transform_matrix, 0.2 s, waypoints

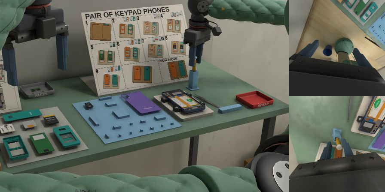R 661 -428 104, 2 0 -100, -6 100 0, 34. L 550 326 302, 0 0 -100, 0 -100 0, 110. Camera -111 798 604, 58 -71 -41, -77 -64 3
right matrix: -0.998 -0.059 0.018 0.661 -0.059 0.998 0.003 -0.428 -0.018 0.002 -1.000 0.104; gripper: 0.034
left matrix: 1.000 0.001 -0.002 0.550 0.001 -1.000 0.002 0.326 -0.002 -0.002 -1.000 0.302; gripper: 0.110

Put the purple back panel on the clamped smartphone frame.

right matrix: -0.998 -0.059 0.016 0.662 -0.059 0.998 0.003 -0.425 -0.016 0.002 -1.000 0.145
left matrix: 1.000 0.001 -0.001 0.550 0.001 -1.000 0.001 0.327 -0.001 -0.001 -1.000 0.302
